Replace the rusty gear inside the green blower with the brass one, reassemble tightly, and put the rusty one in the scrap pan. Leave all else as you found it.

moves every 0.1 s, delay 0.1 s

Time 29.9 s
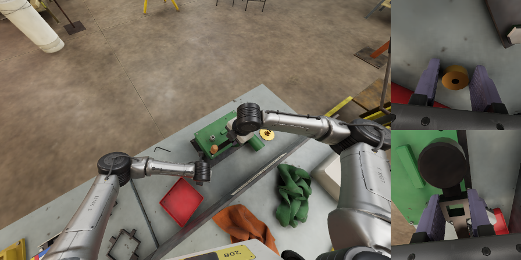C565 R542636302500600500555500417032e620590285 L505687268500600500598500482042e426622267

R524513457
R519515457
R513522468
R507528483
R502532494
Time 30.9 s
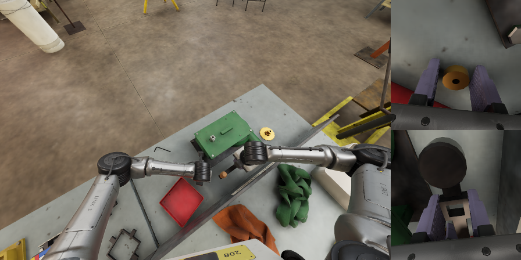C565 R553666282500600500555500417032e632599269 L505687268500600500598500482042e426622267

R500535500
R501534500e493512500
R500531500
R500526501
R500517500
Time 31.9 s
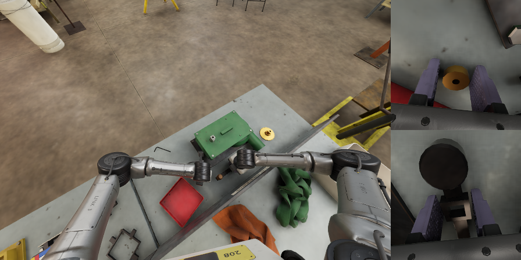C565 R553688282500600500555500417043e627609268 L505688268500600500598500482042e426622267

hold
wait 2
R500495499
R500487499
R500476500
R501468501 L500499500
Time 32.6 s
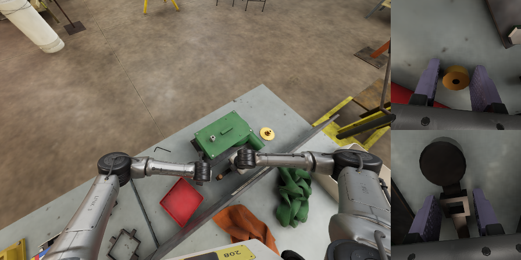C565 R553685282500600500555500417044e628608268 L505688268500600500598500482042e426622267

R500464501 L500494500
R500463500 L500487500
R500462500 L500477500
R500462500 L500468500
R500462500 L500463500
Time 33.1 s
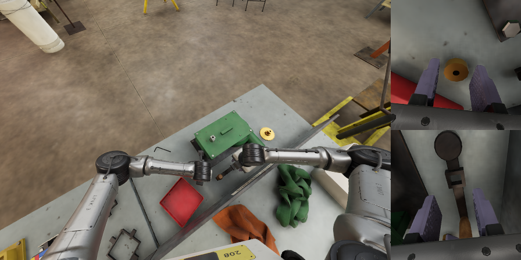C565 R553667282500600500555501417044e632601269 L505682268500600500598500482042e425620268

R500463501500500500480 L500462501e497482511
R500465504 L500463500e498481511
R499468509 L502463502500502500482e500481511
R499476524 L506463508500509500500e505477514
R499484538 L511463515500518500500
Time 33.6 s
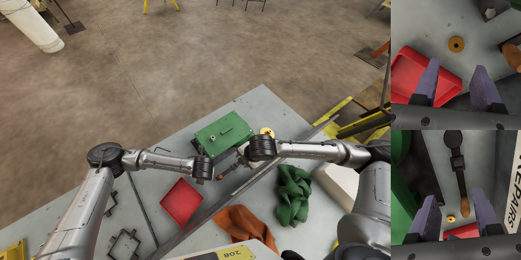C565 R553648284499600500555501417041e634593271 L505663268500600500598500482042e424611273

R499490549 L517463525500528500500
R499492552 L521465531500535500500
R499494553e485495518 L523465534500539500500
R499495554e484495519 L523468532500538500500
R499496554 L517483524500528500500
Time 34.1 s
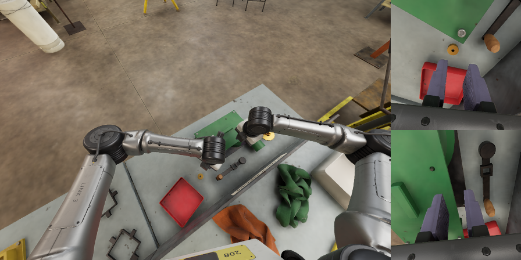C565 R552642307500600500555500417024e628590278 L514644281500600500577500436024e432594282

R499497553 L510498513500517500500
R498498552 L503504504
R498499552 L501502501500502500500
R499499550 L500501501
R499499544
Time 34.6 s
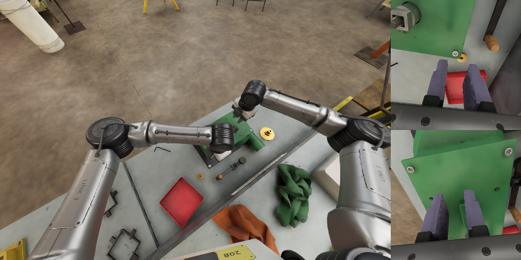C565 R551640335499600500555500417024e618589288 L519640288500600500555500417024e438589284

R499499532
R500500519
R500500509
hold
hold
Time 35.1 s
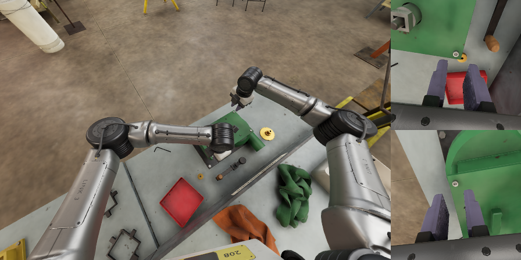C565 R551640350499600500556500417024e610589293 L519640288500600500555500417024e438589284

hold
R501507500500500500490 L500506500500500500490
R501515500 L500514500
R500524499 L500523500
R499527499e496508500 L500527500
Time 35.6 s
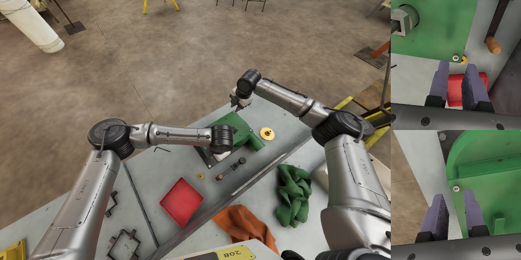C565 R551644350499600500555501417024e610591293 L519644288500600500555500417016e438591284

R499523499 L500522500
R499515500 L501515500
R494507496 L506507504
R488502493 L512502507
R489500497 L512500503
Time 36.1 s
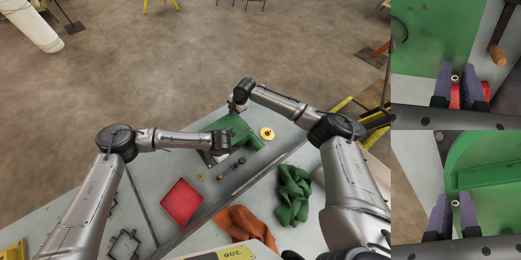C565 R549653349499600500556501417014e608594293 L520653289499600500555500417014e439596282

R494500504 L507499496
R503500509 L497500491500500499500
R510500513500500500500 L490500487
R514499515501500500500 L486500484
R515499514 L485500485
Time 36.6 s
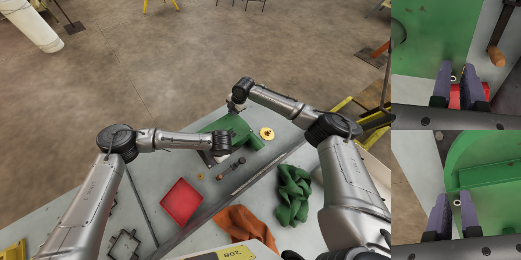C565 R550653350501600498555498416015e606594294 L519652288500600501555501417015e440596282

R513499505 L487500494
R509499495 L491501504
R500500489 L501500511
R491500488 L510500512
R486500485 L514500516e516495503
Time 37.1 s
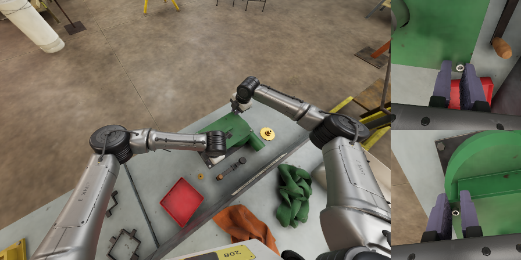C565 R553652351500600501555501416015e610594292 L516652287500600499555499416015e435597282

R485501486 L514500514
R487501495 L512500505
R491501505 L508500495
R500500511 L500500488
R509499512 L490500487
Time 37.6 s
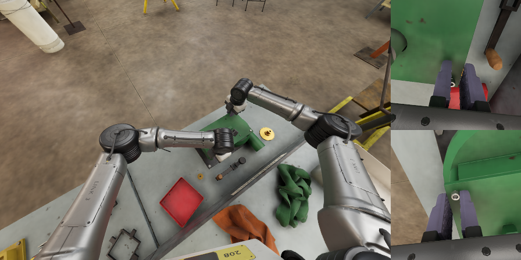C565 R547653349500600499555499416015e606595293 L522653289500600500555500417015e442596282

R515499516 L486500484
R516499514 L486500485
R513499505 L488500495
R509499495 L491501504
R500500489 L500501511
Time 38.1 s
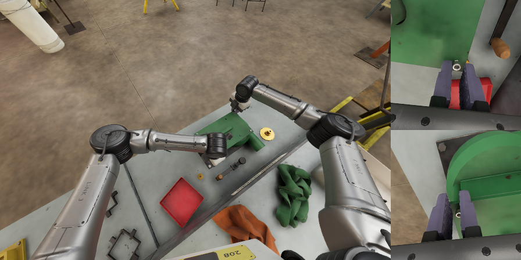C565 R554653352500600499555499417014e608594293 L516652286500600500555500417014e435596282

R491500488 L509500512
R485500485 L514500515
R485500486 L515499514
R487501495 L513500505
R491501505e490497507 L509500495
